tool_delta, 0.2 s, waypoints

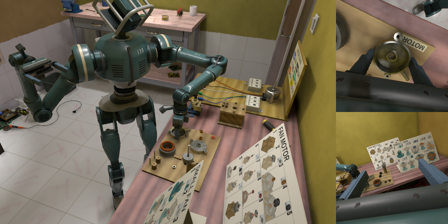R -427 424 826, 84 7 -53, -53 2 -85, 110. L 73 775 934, -1 100 0, 22 1 98, 75. Base. Camera 804, 2 57 82, 100 -3 0

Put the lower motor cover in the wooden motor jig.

R500500500 L476512467500500476497 B500500500
